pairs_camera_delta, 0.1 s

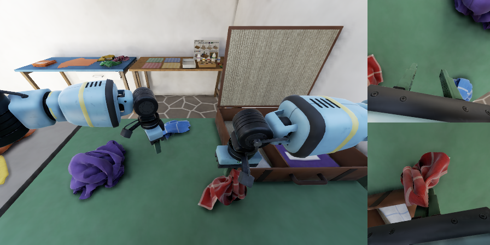R 152 170 418, 0 75 66, -100 2 -3, 2. L -117 94 507, 0 75 66, -51 -56 65, 50. Base. Head 0 41. Camera 1377, 0 -75 -66

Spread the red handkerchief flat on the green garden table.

R: position x=+2 y=+6 z=-7 rotation rx=-0.4 ry=+0.9 rz=+0.8 grip=+2 | L: position x=+7 y=+2 z=+0 rotation rx=+0.0 ry=+0.1 rz=-0.1 | base forward=+0 left=+0 turn_left=+0.0 | head pan=+0.0 tilt=+0.1
